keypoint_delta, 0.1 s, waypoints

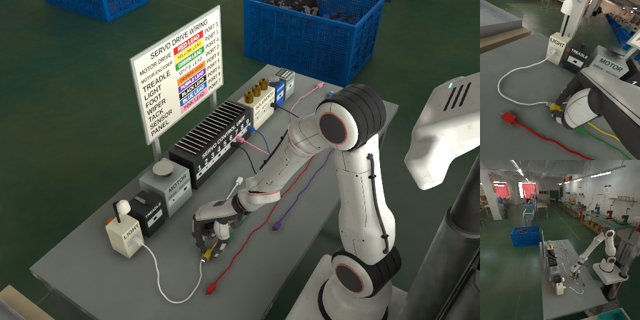R -105 1071 775, -12 96 -24, -88 2 48, 5, tips 21 47 176, 22 85 177, 9 62 103, -14 57 91, -30 56 83. Base. Camera 1095, -1 67 74, 100 1 0

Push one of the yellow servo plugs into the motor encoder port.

R506504497506500496492500505t500495501i498507501m500500502r500500502l500500502
